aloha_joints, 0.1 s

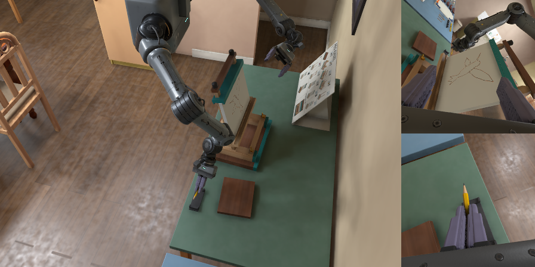R joints 73 49 -134 90 -70 -32 65, 305 -524 110, -14 -62 -77, -98 19 2, 6. L joints 80 37 -116 73 7 69 -71, 518 70 374, -32 -93 -18, -74 13 66, 94. Torso joints 576. Base. Camera 574 -1334 1464, -20 63 -75, 96 27 -2
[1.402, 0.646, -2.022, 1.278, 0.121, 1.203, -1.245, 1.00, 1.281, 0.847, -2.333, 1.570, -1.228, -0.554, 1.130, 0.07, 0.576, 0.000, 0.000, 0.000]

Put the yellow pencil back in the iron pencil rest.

[1.400, 0.645, -2.021, 1.276, 0.121, 1.204, -1.245, 1.00, 1.107, 0.831, -2.261, 1.475, -1.158, -0.750, 1.009, 0.00, 0.576, 0.000, 0.000, 0.000]
